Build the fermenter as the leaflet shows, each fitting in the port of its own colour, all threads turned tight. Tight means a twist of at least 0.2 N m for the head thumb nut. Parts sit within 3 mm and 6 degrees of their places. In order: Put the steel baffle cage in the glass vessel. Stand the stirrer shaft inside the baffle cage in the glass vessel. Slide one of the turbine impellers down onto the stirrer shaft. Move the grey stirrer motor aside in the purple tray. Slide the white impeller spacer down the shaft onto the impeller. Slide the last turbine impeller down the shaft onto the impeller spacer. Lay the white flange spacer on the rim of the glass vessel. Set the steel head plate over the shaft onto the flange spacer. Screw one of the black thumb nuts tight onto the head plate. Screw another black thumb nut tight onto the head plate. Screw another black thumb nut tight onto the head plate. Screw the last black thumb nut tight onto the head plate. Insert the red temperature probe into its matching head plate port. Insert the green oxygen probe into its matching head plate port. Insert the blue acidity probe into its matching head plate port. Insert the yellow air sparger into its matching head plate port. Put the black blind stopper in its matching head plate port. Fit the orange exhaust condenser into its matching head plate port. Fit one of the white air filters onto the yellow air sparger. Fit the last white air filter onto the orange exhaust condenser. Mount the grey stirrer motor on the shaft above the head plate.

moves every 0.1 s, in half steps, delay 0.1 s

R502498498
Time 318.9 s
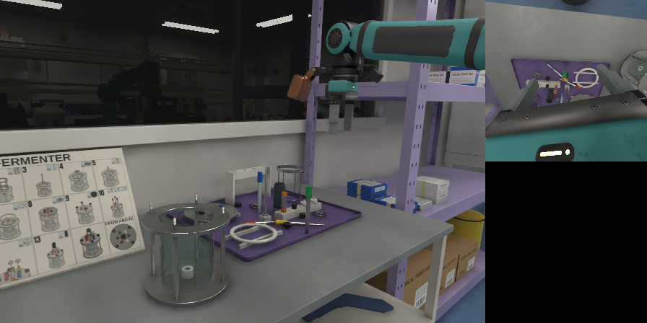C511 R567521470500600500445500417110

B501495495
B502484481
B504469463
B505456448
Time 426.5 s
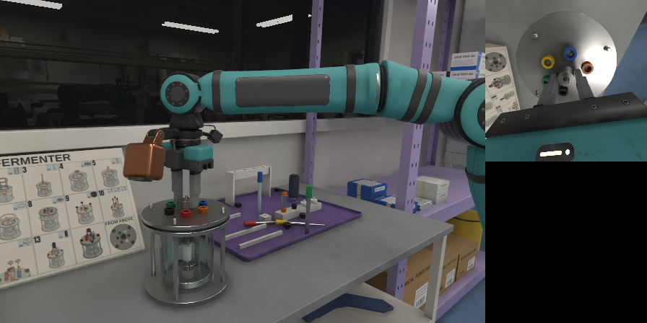C511 R472556419500600500587501451033

R556428563500494500500
R582456593500486500500
R595490611500480500503
R601524618500474500500
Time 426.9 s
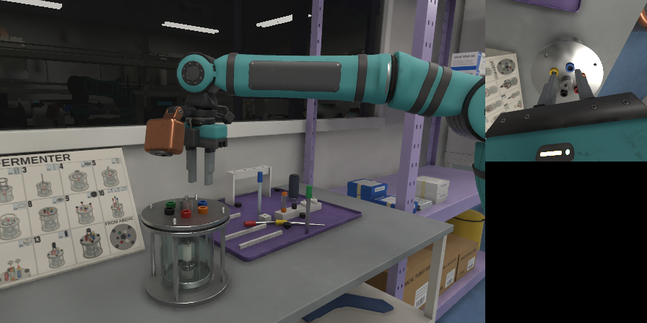C511 R481547430499600500589501455033

R601544620500472500500
R603554620502470500500
R601560618502470500500
R601562618502470500500
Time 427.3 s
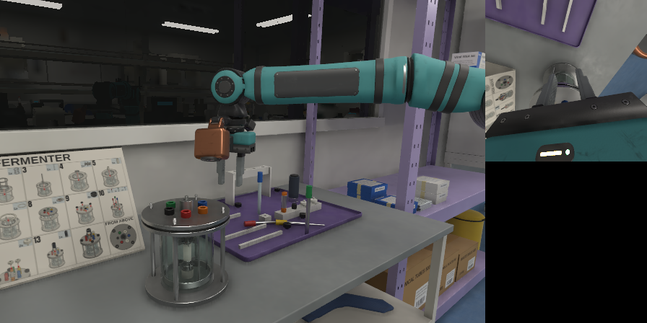C511 R497554449499600500595501470036

R601564618502470498504
R601564618502470498500
R599566618502470498500
R599566616500468500500
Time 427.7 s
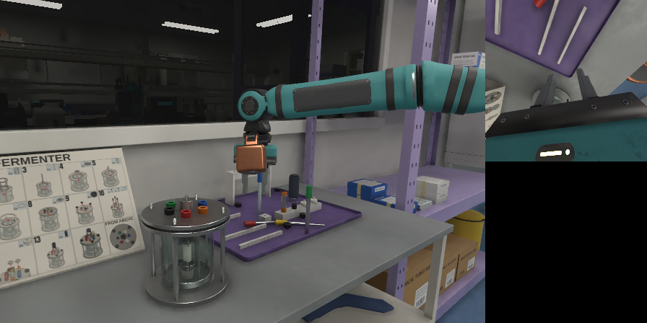C511 R512565469499600500599501486040

R599568616500470500500
R597572613502470500500
R592574607502474498503
R577572592502480498500
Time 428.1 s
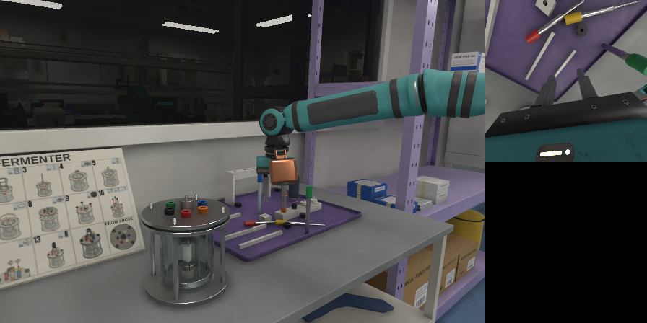C511 R528576487499600499600501504041

R562568574502486498500
R543558550
R528546530
R515528515
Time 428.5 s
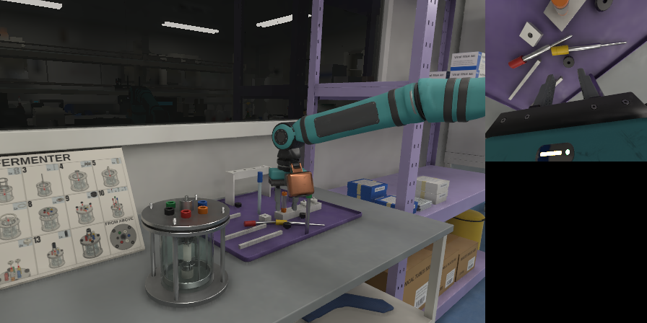C511 R537587499500600500599500512043

hold
hold
hold
hold
hold
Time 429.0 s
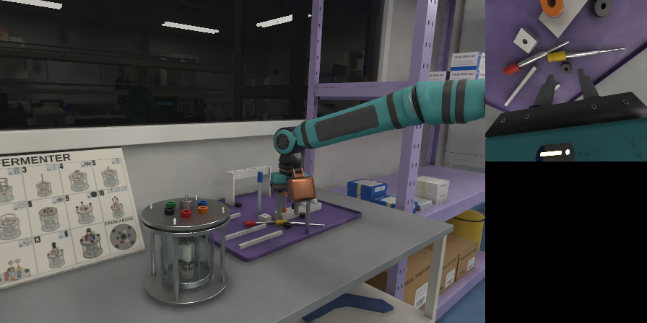C511 R539590500500600500599500512043

hold
R500498498
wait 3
R502514500
R502532500
R502548500
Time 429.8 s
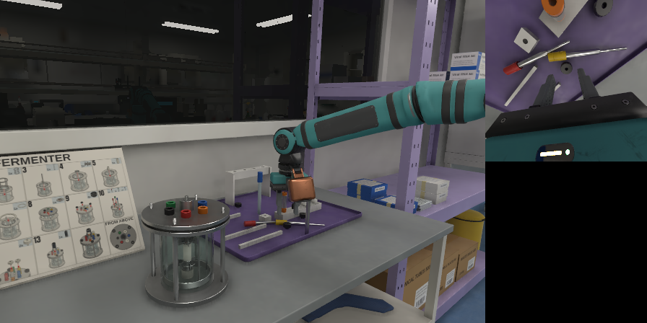C511 R538590500500600500599500512043

R502550500
R502542500
R502532498
R502518498
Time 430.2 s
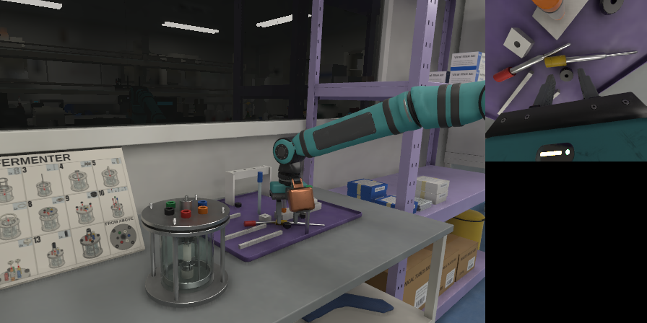C511 R538598500500600500599500512043

hold
hold
hold
R502498500500500502460
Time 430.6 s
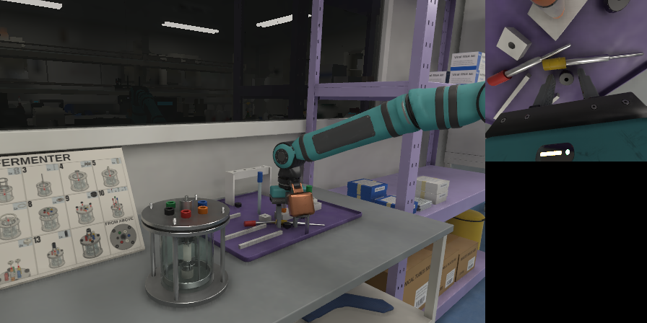C511 R538601500500600500599500512043

R502498500500500502460
R502498500500500500467
hold
R500494498
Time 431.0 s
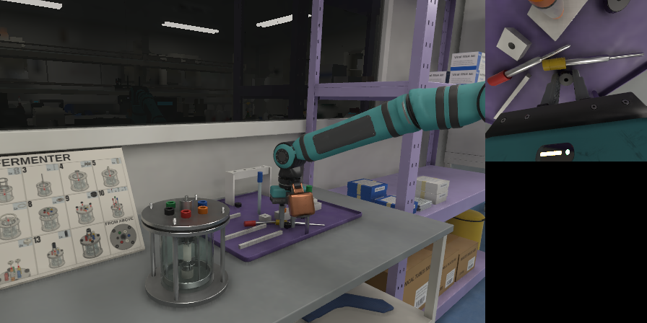C511 R538601500500600500599500512024

R489476489
R477454475500498500500
R451430453500490500500
R428416432500482502500
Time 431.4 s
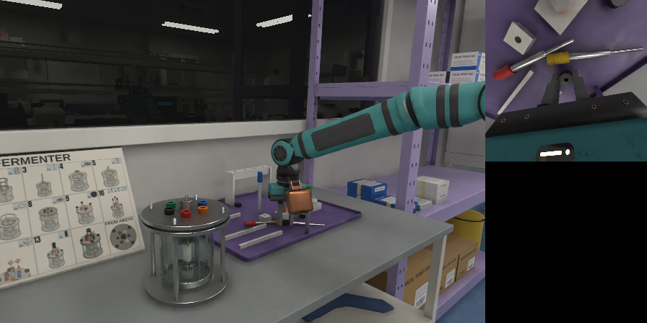C511 R536597498500600500599500512024

R409412415500472502500
R400412406500464500500
R396416402498458500500
R392418400498456500500
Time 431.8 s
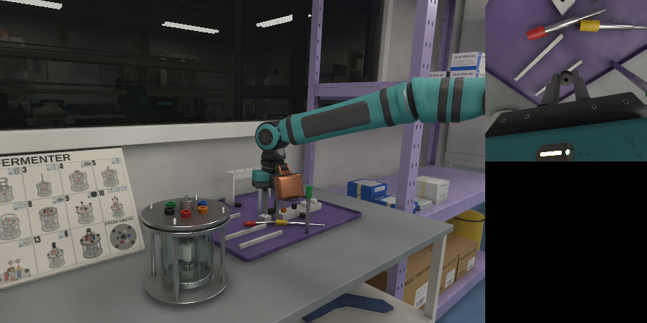C511 R522583485500600501596500528024

R392420400498456502500
R392420398500456502500
R392420398500454502500
R392422398500454500500
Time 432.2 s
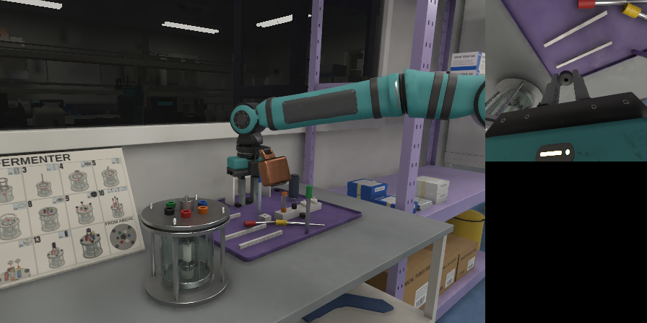C511 R504570469500600500586500551024

R392422400500454500500
R392422400498456500500
R392422400498456502500
R392422398498456502500
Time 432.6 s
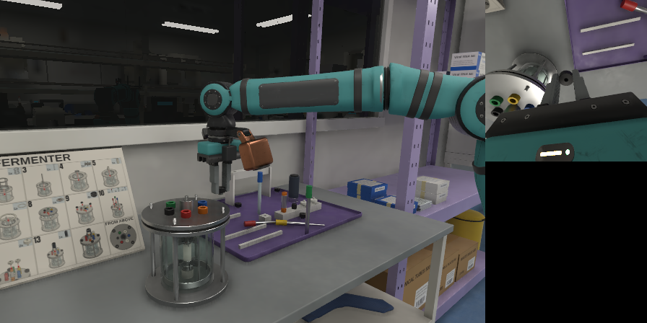C511 R486558452500600500571499571024

R392426398500456502500
R390432396500456502500
R388448396500460502500
R392466398500468502500
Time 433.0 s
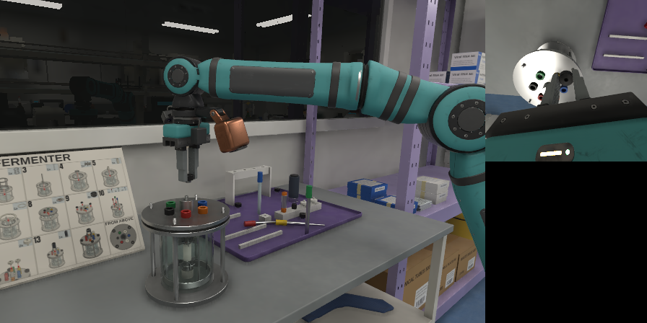C511 R468547436500600500551500586024

R411504417500478500500
R436534440
R464550466
R485546485
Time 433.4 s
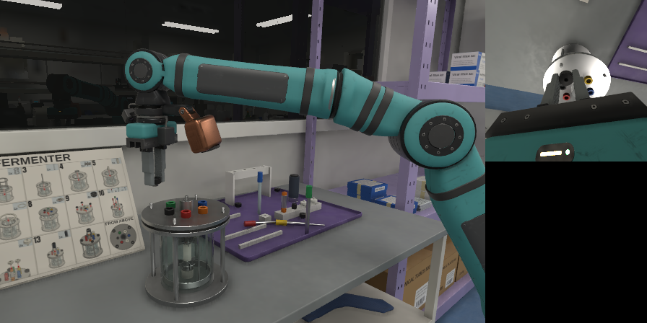C511 R454548423500600501540499592024

R498528494
hold
R502502500
hold
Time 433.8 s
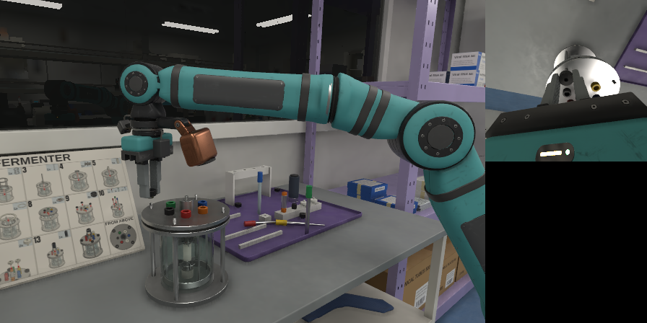C511 R452553422500600500540500592024

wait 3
R504496502
hold
hold
R504496500
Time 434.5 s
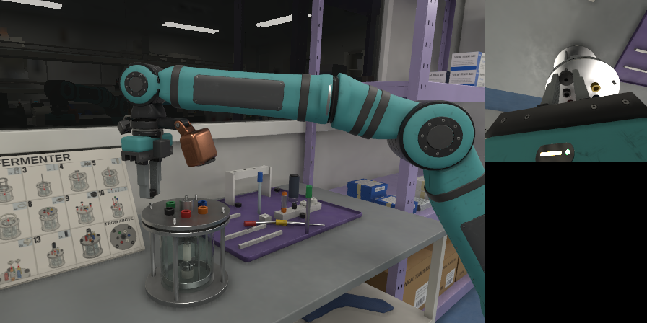C511 R452553422500600500540500592024

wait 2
R504498500
R504502500
R504506498
R504508498
R502510498
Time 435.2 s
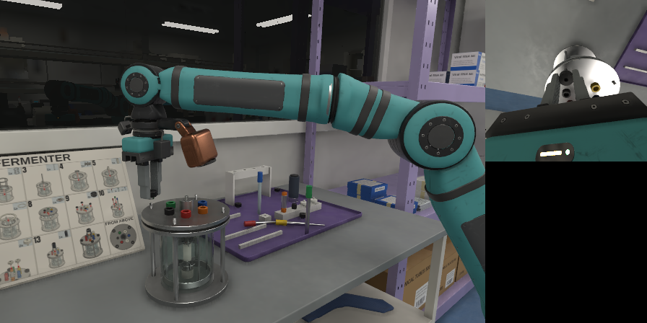C511 R453554422500600500540500592024

R502510500
R502510500
R502510500
R504506500
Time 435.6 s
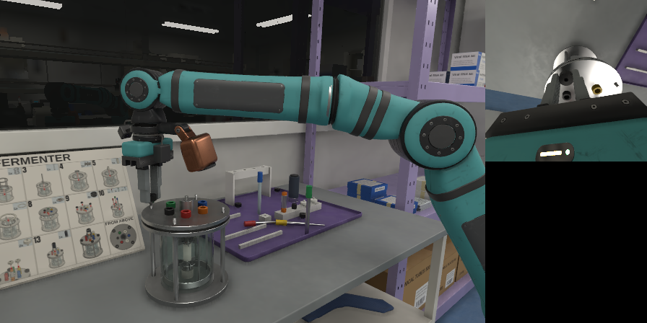C511 R453556422500600500540500592024

R504504500
hold
hold
hold
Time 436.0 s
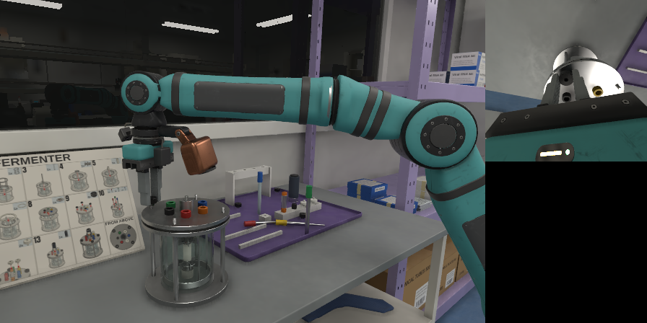C511 R453557422500600500540500592024

hold
R502498500500546500500
R502500500498592500500
R502502500500628500500
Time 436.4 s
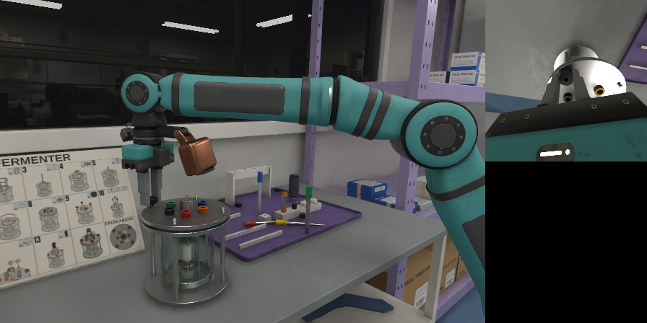C511 R453557422500600500550500586024

R502500500498642502500
R504498500500646502500
R504498500500646502500
R504498500500646502500
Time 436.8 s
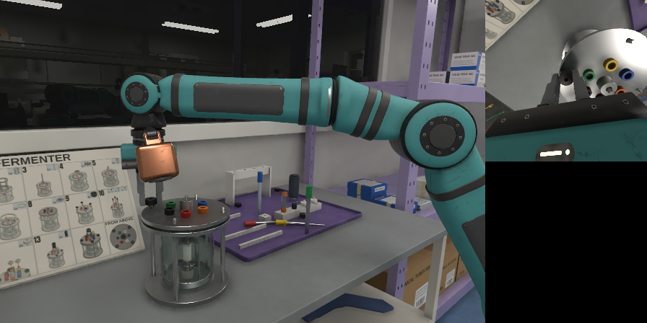C511 R453558422500600500597500525024

R502498500500648502500
R502498500500648502500
R502498500500648502500
R502498500500648502500
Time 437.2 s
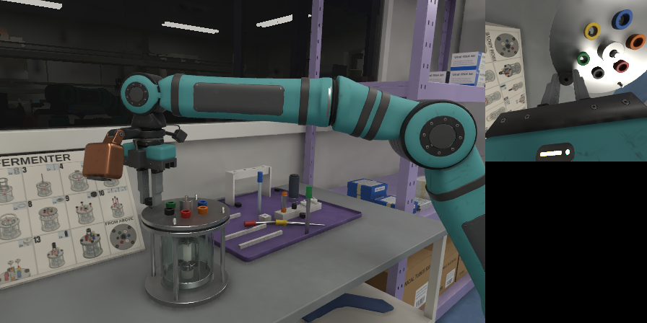C511 R453558422500600500584500445024

R502498500500648502500
R502498500500646502500
R502498500500646502500
R502498500500646502500
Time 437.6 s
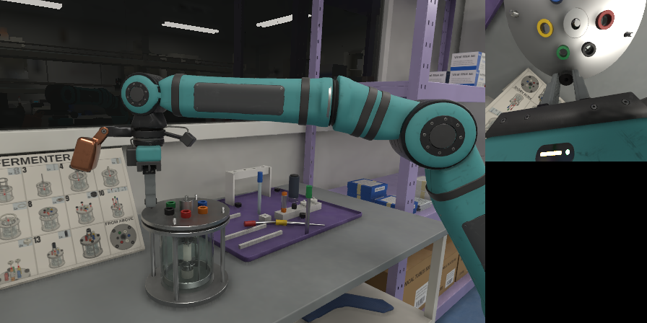C511 R453558422500600500516500401024

R502498500500648502500
R502498500500648500500
R502498500500648500500
R502498500500648500500
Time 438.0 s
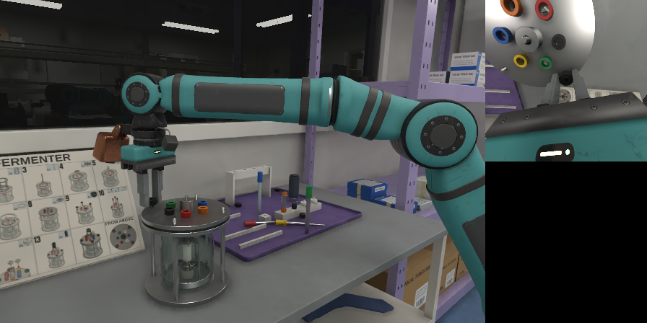C511 R453558422500600500438500422024

R502498500500648500500
R502498502500648500500
R502498502500648500500
R502498502500646500500
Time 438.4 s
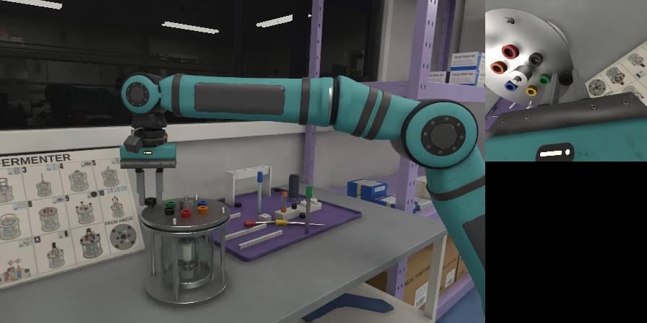C511 R453558421500600500400500494024

R502498502500646500500
R502498500500646500500
R502498500500648500500
R504498500500648500500
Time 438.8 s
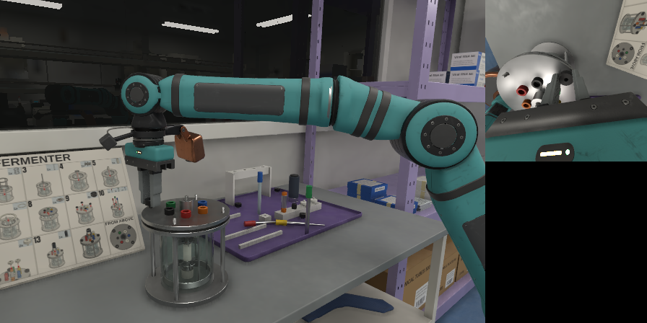C511 R453558422500600500428500569024

R504498500500640500500
R504498502500602500500
hold
hold
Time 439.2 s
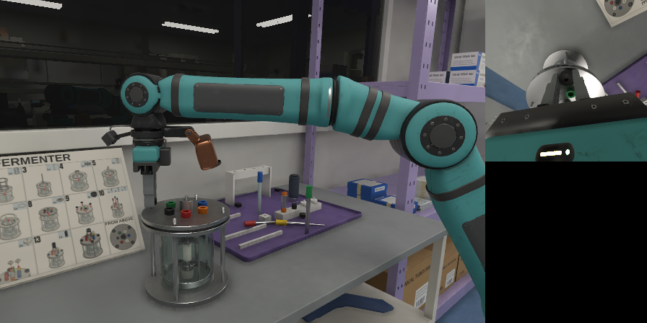C511 R452558422500600500491500600024

hold
R504498500500502502500
hold
hold
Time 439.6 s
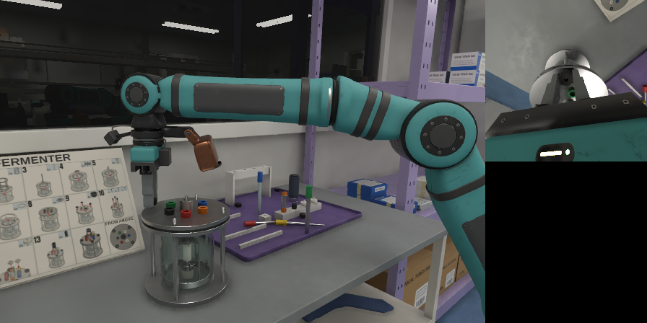C511 R452558422500600500496500600024

hold
R502496500500500500500
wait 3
R504498500500490500510
R504498500500476500500
R504498500500440500500
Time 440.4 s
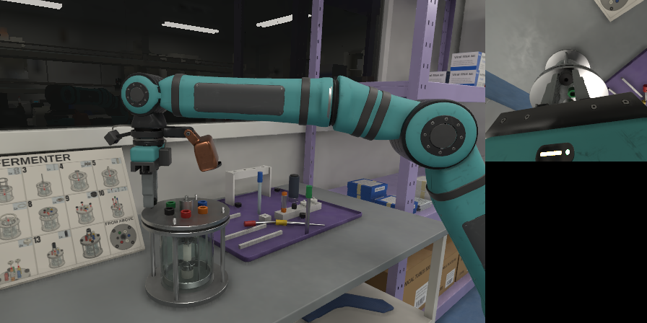C511 R452558422500600500496500600032

R504498500500404500500
R504496500500376500500
R502496500500362500500
R502496500502358502500
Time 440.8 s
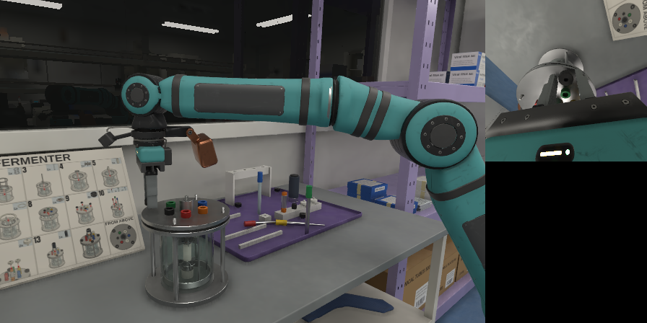C511 R453558422500600500453500588034

R502498500502358502500
R504496500502358502500
R504496500502358500500
R504496500500358500500
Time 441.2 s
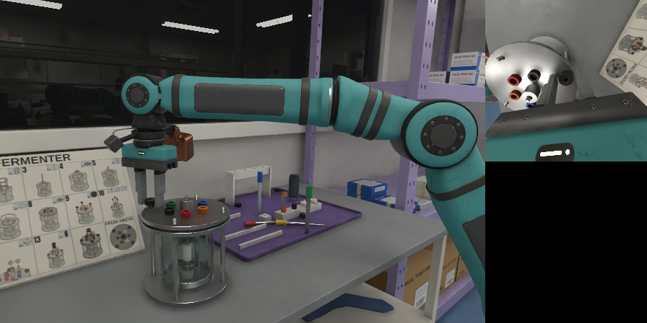C511 R453558422500600500404500528034

R502496500500358500500
R502496500500358500500
R504496500500358502500
R504498500500358502500
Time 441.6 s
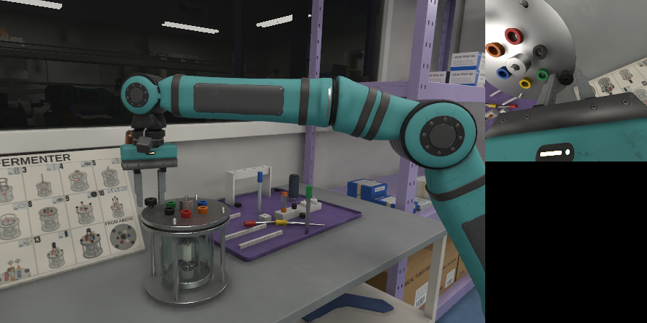C511 R452558422500600500413500450034

R504496500500358502500
R502496500500358500500
R502496500500356500500
R502498500500356500500
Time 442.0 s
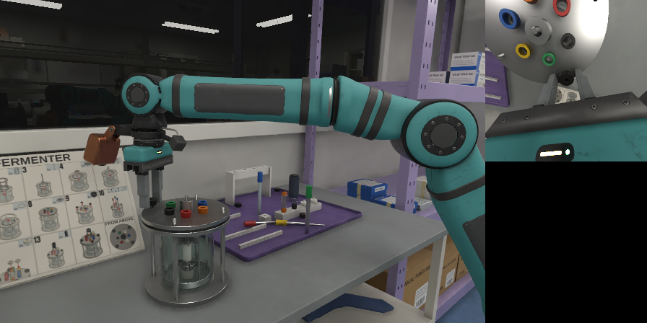C511 R453558422500600500476500403034

R504498500500358500500
R504496500500358500500
R502496500500358500500
R502496500500358500500
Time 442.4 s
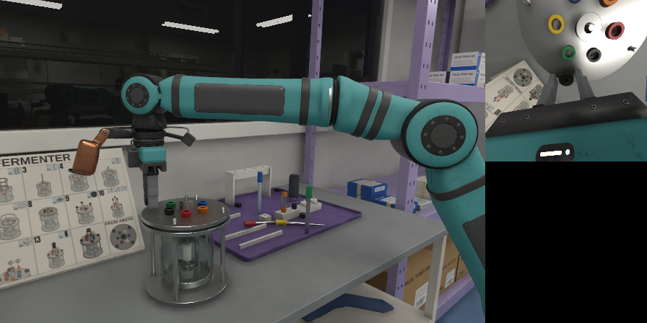C511 R453558422500600500553500415034

R502496500500358500500
R504496500500358500500
R504496500500358500500
R502498500500358500500
